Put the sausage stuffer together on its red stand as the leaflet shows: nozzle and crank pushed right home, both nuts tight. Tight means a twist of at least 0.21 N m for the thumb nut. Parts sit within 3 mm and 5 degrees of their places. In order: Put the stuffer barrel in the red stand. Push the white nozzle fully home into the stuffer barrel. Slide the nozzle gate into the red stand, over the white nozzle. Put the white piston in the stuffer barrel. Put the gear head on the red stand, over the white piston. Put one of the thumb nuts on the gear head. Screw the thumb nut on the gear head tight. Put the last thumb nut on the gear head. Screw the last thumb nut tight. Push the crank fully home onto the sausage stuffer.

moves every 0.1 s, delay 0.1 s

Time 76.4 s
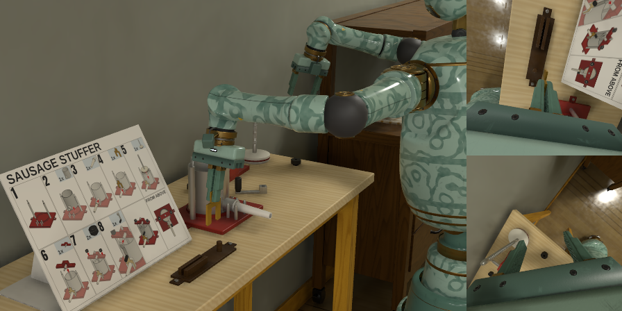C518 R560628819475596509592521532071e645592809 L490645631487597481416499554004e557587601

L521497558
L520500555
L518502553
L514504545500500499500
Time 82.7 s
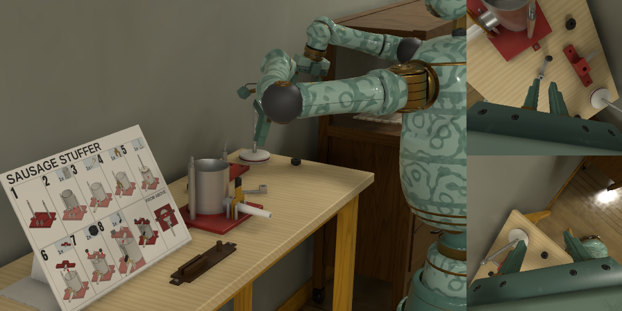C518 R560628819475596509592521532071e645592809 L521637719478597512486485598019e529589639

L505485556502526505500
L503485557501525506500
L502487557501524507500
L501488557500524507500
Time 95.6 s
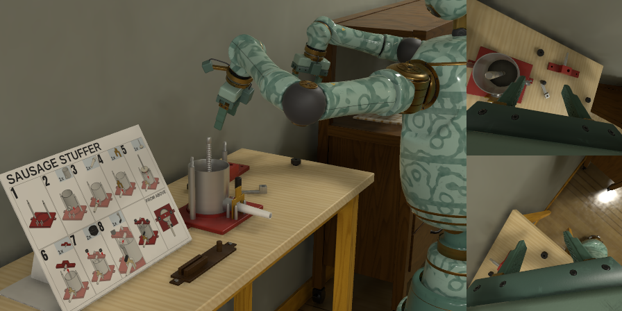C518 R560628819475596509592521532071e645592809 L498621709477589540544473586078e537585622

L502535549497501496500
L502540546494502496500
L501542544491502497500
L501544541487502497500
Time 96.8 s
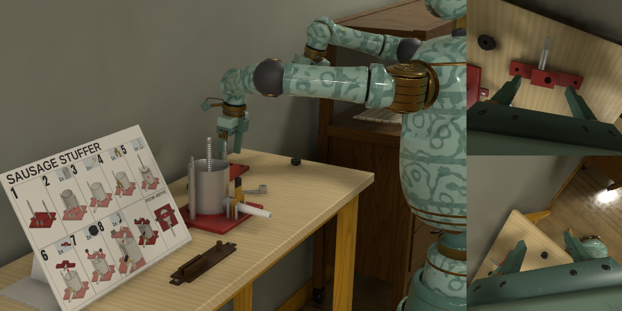C518 R560628819475596509592521532071e645592809 L502659751492600504547501588084e526585682

hold
hold
L501503500
L500508500
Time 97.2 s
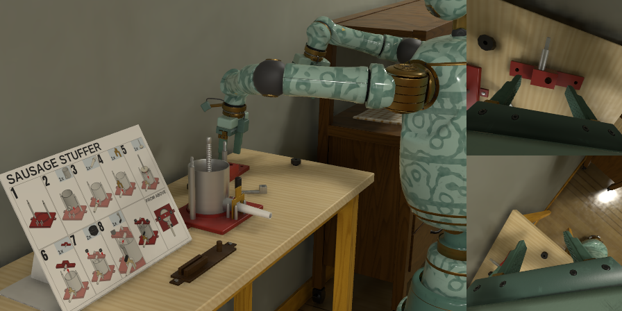C518 R560628819475596509592521532071e645592809 L502660750492600504547500588084e526585682

L499515500500501500500
L499520500
L499521501
L499519500
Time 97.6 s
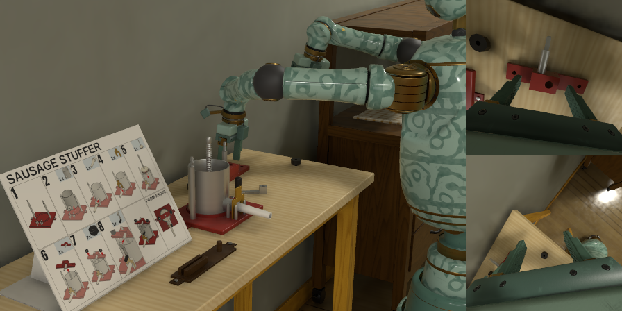C518 R560628819475596509592521532071e645592809 L501666751492600504548500588084e526588683

L499512500
L500506500
hold
hold
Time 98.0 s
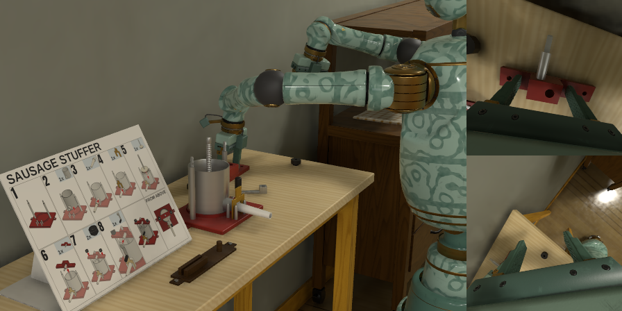C518 R560628819475596509592521532071e645592809 L501672751492600504548500588084e527592685

L500500500500500500460
L500500500500500500460
L501500500500500500460
L501499500500500500490
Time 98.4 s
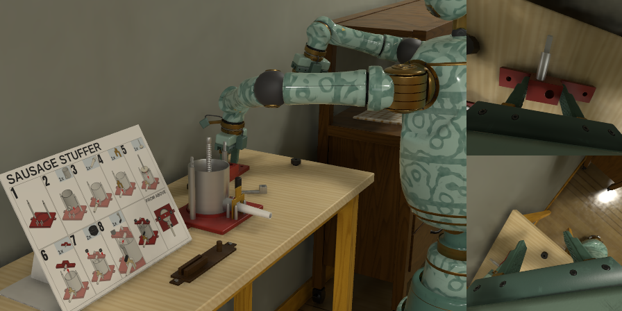C518 R560628819475596509592521532071e645592809 L501672751492600504548500588054e527592685

L501498500500500500490
L501494499500500500490
L501487499
L500476500
L500469500
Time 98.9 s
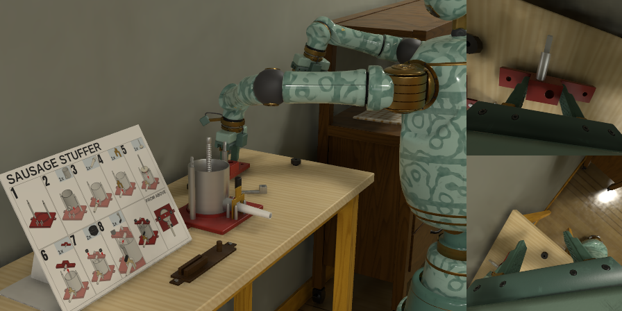C518 R560628819475596509592521532071e645592809 L501669751492600504548501588054e527591684

L501474500
L501482500
L501490500
hold
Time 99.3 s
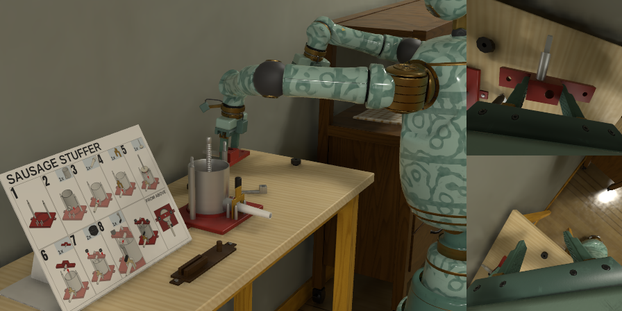C518 R560628819475596509592521532071e645592809 L501660751492600504548501588054e526586683

hold
L500496499500497500500
L500494497500493501500
L499491495501487501500
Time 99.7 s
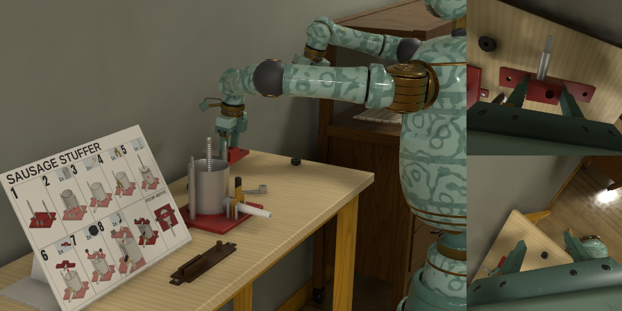C518 R560628819475596509592521532071e645592809 L500659751492600503545501589054e526585683

L498489492501481501500
L497486490501475501500
L498485488501472501500
L498483487501472501500
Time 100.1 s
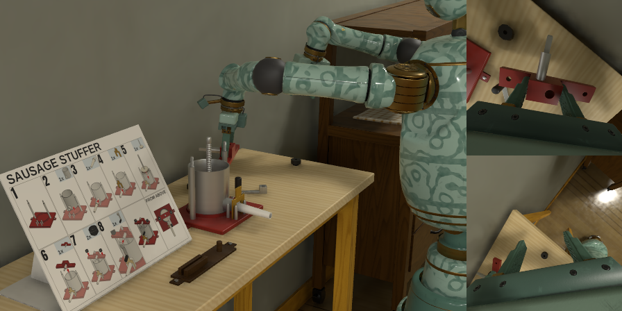C518 R560628819475596509592521532071e645592809 L499655747489599502514500599054e526583680

L498482486502471500500
L497482486502471500500
L497480486501471501500
L498480486501471500500
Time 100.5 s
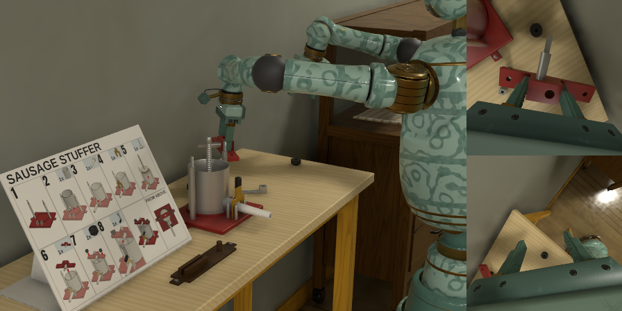C518 R560628819475596509592521532071e645592809 L498648741488599499470498595054e525581675

L498479485502471500500
L498479484502471500500
L498479483501471500500
L498479483501471500500
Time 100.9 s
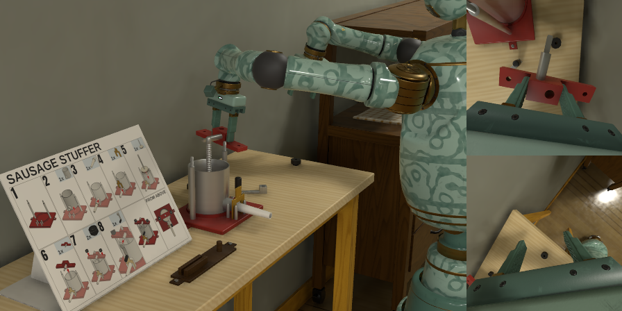C518 R560628819475596509592521532071e645592809 L496639735490599496431496572054e525577670

L498478482502472500500
Re499500500 L499478481502472499500e502490486
L499478480502471499500
L498478480501471499500
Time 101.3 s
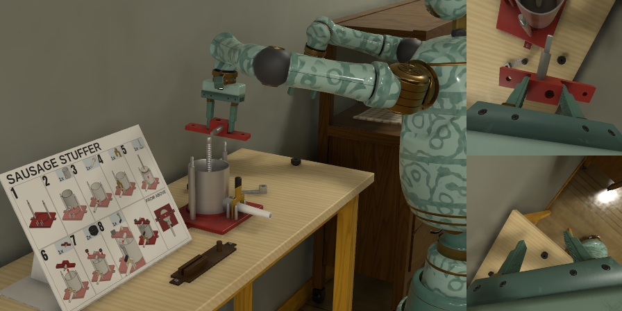C518 R560628819475596509592521532071e645592809 L495631727493600495407495536054e525574664

L498478478501471499500
L498479477501471499500
L498479476501471499500
L498480474501472499500
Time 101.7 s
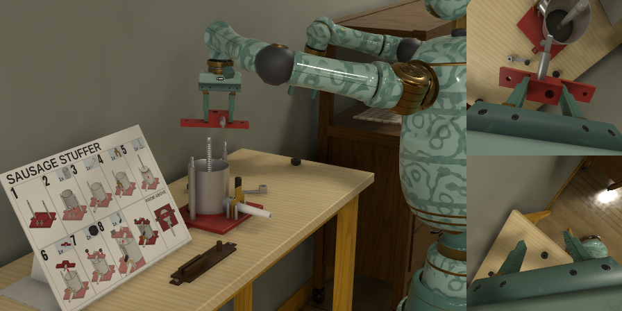C518 R560628819475596509592521532071e645592809 L493622717497600494400496491054e526572657

L498482473501471498500
L498485470500471498500
L498488468499472498500
L498492466499472498500
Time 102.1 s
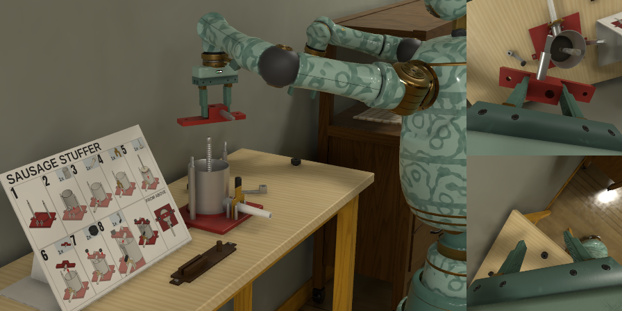C518 R560628819475596509592521532071e645592809 L492616705502600494414499449054e528571649

L497496466499474498500
L498501468499478498500
L498504473499482498500
L499504481499488499500
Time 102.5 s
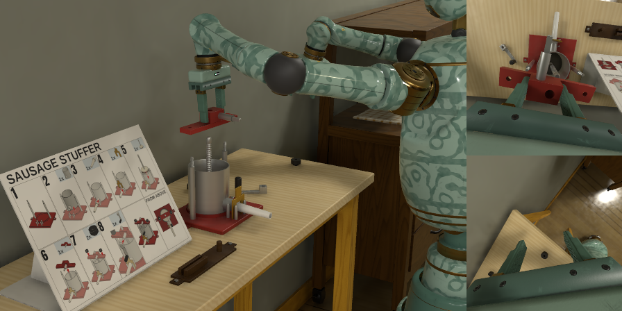C518 R560628819475596509592521532071e645592809 L490615691508600495439501421054e530573639

L500502489499494499500
L501500495
L501499498499499500500
hold
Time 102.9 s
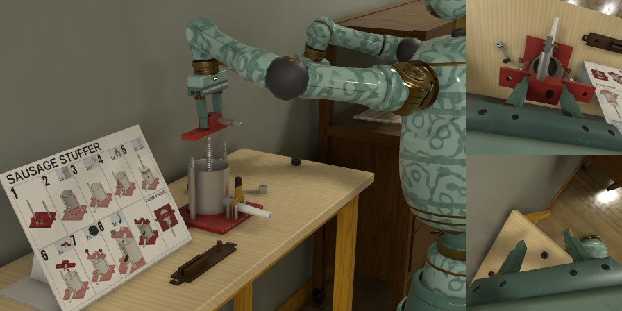C518 R560628819475596509592521532071e645592809 L489617686509599495446501416054e531575636

hold
hold
L500500501
L500501501501501501500
L501502501
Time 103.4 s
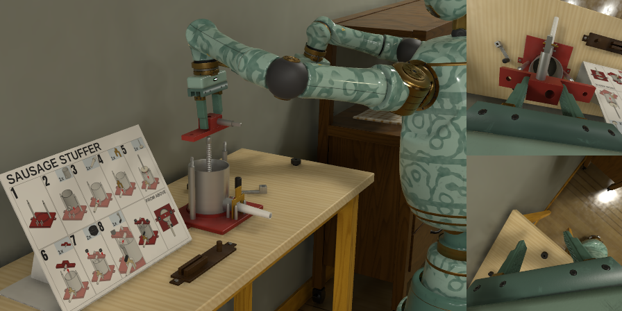C518 R560628819475596509592521532071e645592809 L489618686509599494446500416054e531575636

L502503500
L501504500
L501504500
L501503500
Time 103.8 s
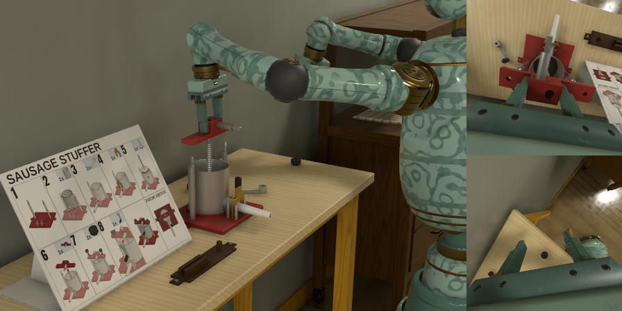C518 R560628819475596509592521532071e645592809 L489620687509599495446500416054e531576635

L501503499
L501503499
L501503500
L501503500
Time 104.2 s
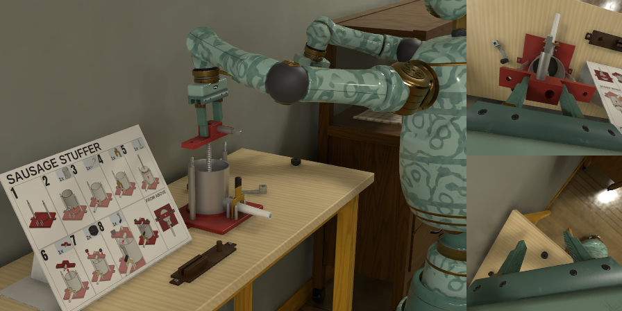C518 R560628819475596509592521532071e645592809 L489622686509599495446500416054e531577635

L501503500
L501503500
L501503500
L501504500
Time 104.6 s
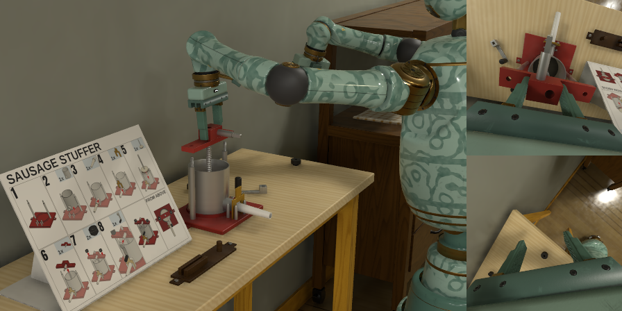C518 R560628819475596509592521532071e645592809 L489625687509599495446500416054e531578635

L501504500
L501503500
L501503499
L501503499
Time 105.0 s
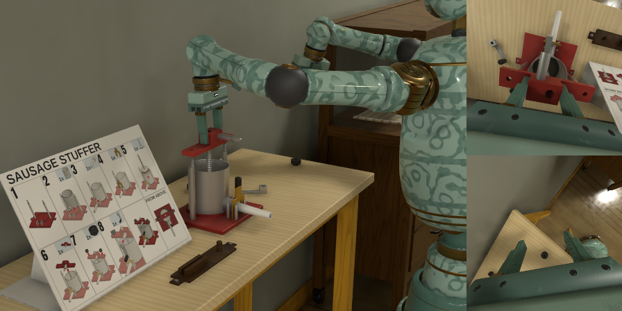C518 R560628819475596509592521532071e645592809 L489627687509599495446500416054e531579635

L500503500
L500503500
L501504500
L501504500
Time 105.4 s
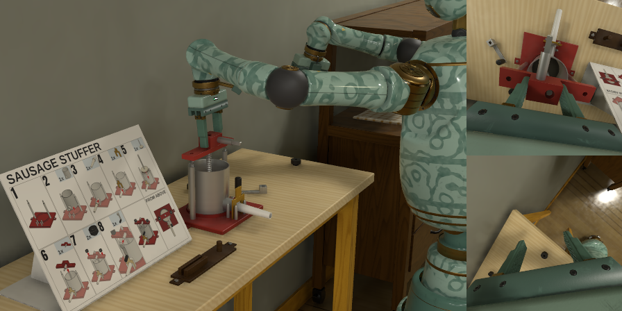C518 R560628819475596509592521532071e645592809 L489630686509599495446500416054e531580634

L501503500
L501503500
L500503500
L500503500
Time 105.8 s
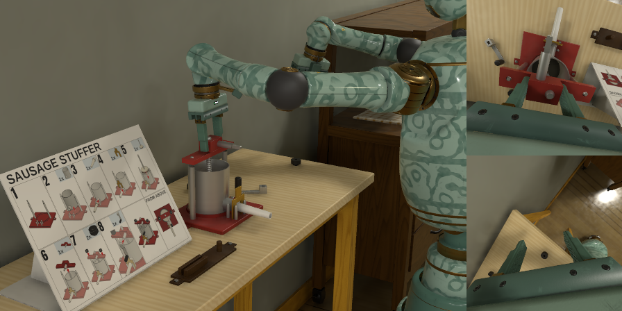C518 R560628819475596509592521532071e645592809 L489632686509599495446500416054e531581634

L501503501
L501504500
L501503500
L501501500
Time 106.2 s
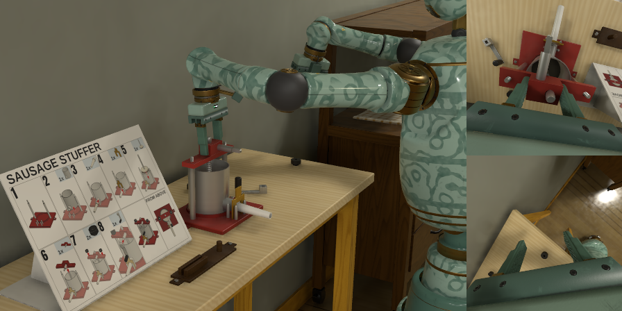C518 R560628819475596509592521532071e645592809 L489635686508599495446500416054e531582634

hold
hold
L501498500
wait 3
L501499500500500500514
hold
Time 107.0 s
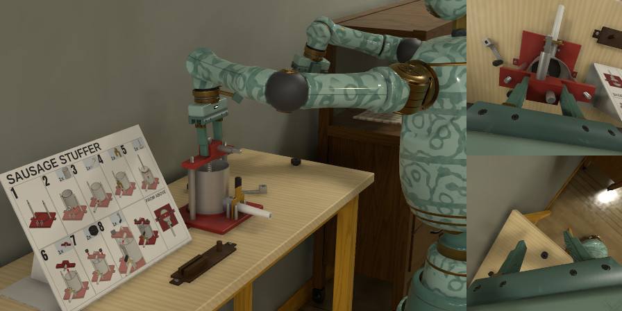C518 R560628819475596509592521532071e645592809 L490635687508600495446500416058e531582634

hold
hold
L500498500
L500494500
L500488500
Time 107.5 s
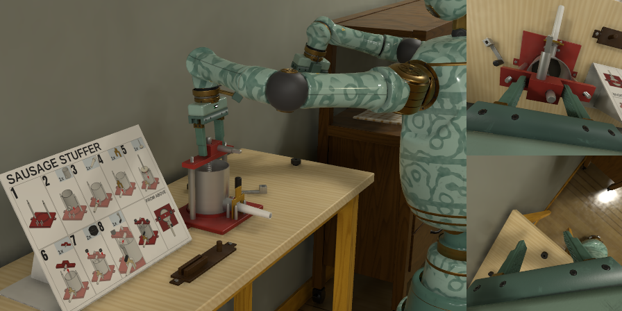C518 R560628819475596509592521532071e645592809 L490634687509599495446500416068e531582634

L501480500
L499475501
L496474504500501501500
L492482511499502502500
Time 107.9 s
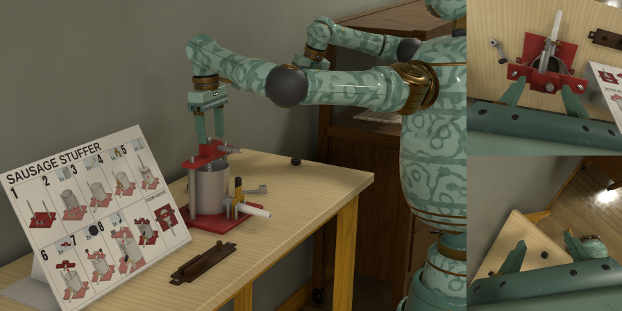C518 R560628819475596509592521532071e645592809 L489625687508600495446500416068e530579635

L486498522498502503500
L481513531497503504489
R500500500 L481526537498503504500
L483535540500503504500
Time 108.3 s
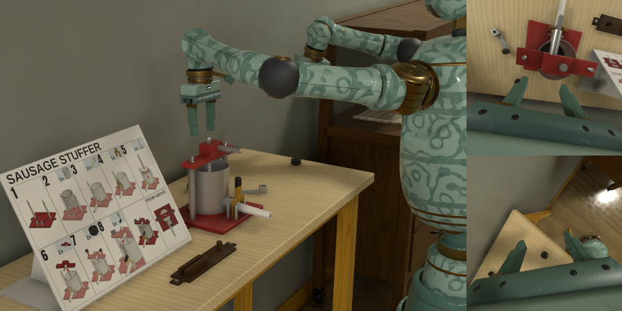C518 R560628819475596509592521532071e645592809 L482626698503600492442495418057e527577646

L486541539501503503500
L489544538503502502500
L491548536504501502500
L493548532504501501500
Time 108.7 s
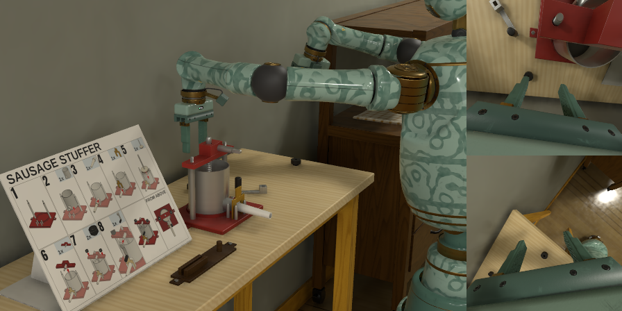C518 R560628819475596509592521532071e645592809 L477644715500600493440495420057e524584663

L495544527504501501500
L497536520505500501500
L498524512504500500500
L499514506
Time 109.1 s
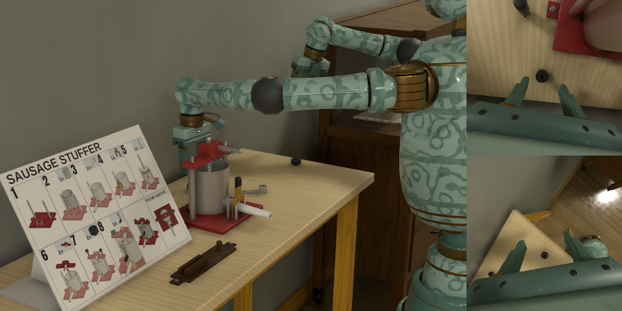C518 R560628819475596509592521532071e645592809 L475662726500600499439499421057e525594675

hold
L500501501
hold
hold
L500505499501501500500
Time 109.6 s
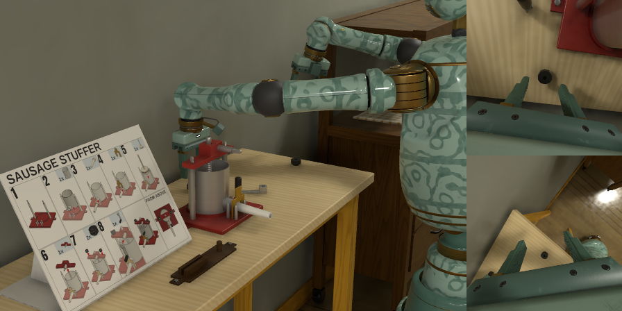C518 R560628819475596509592521532071e645592809 L475664727500600500439500421057e526596678

L500512499501502500500
L500518500500503500500
L501521500
L501516500500501501500
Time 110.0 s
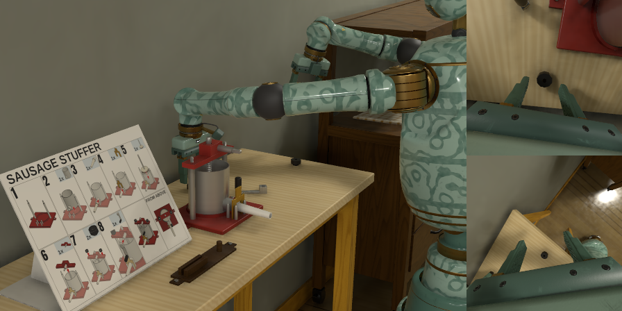C518 R560628819475596509592521532071e645592809 L475668727500600500437501422057e526599679

L500509500
L500504499
hold
hold
